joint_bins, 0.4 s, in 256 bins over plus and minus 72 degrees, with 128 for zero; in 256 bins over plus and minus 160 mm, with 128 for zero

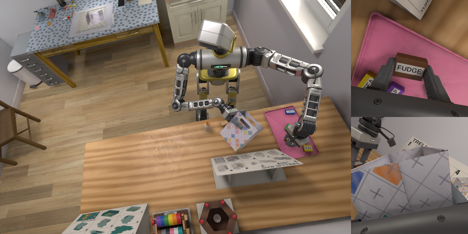R joints 44 15 -67 116 -20 -45 19, 461 123 157, 75 66 6, 46 -58 67, 80. L joints 108 53 -117 74 -76 82 -45, 514 386 54, 0 0 -100, -88 -47 0, 48. Torso joints 335. Base. Camera 894 -71 1178, -42 -17 -89, -7 98 -16

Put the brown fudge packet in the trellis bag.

128 128 128 128 128 128 128 181 137 134 134 138 131 132 136 109 128 128 128 128
